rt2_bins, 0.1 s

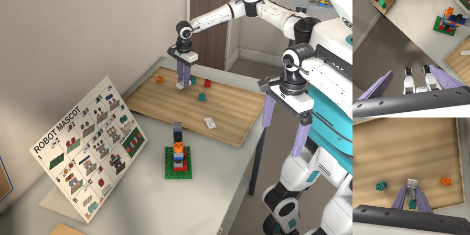R 345 -625 45, 0 -1 -100, 27 -96 1, 31. L 368 60 277, 0 0 -100, 0 -100 0, 128. Base. Camera 977 673 1001, -32 -71 -63, -91 42 0

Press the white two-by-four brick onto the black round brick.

0 131 134 143 128 127 134 253 128 128 128 128 128 128 0 128 128 128
